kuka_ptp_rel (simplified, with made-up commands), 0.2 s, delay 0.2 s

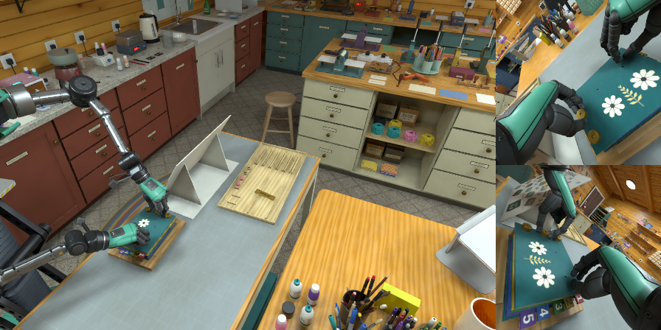R joints 28 14 -50 85 23 -31 5, 517 75 81, 32 28 -90, 66 62 43, 3, tips 15 38 123, 23 56 126, 6 56 126, -10 40 66, -21 39 60. L joints 86 56 -117 96 52 -27 45, 514 226 80, 1 2 -100, -93 36 -1, 15, tips 15 -30 125, 24 -60 125, 6 -59 125, -10 -43 56, -22 -42 51. Torso joints 352. Base. Camera 988 -568 977, -12 78 -61, 99 17 1

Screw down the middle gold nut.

R: PTP_REL {A1 0.08, A2 0.08, A3 0.00, A4 0.02, A5 0.18, A6 -0.01, A7 -0.04}
R: GRIP(16.9)
L: PTP_REL {A1 -3.89, A2 -4.79, A3 5.20, A4 0.12, A5 -4.95, A6 -19.13, A7 22.23}
L: GRIP(18.4)
L: SET_thumb({thumb_x 0.7, thumb_y -3.1, thumb_z -0.6})
L: SET_index({index_x 0.1, index_y -1.0, index_z 0.1})
L: SET_middle({middle_x 0.0, middle_y -2.2, middle_z 0.2})
L: SET_ring({ring_x 0.0, ring_y 1.1, ring_z 5.1})
L: SET_little({little_x 0.1, little_y 0.7, little_z 3.6})
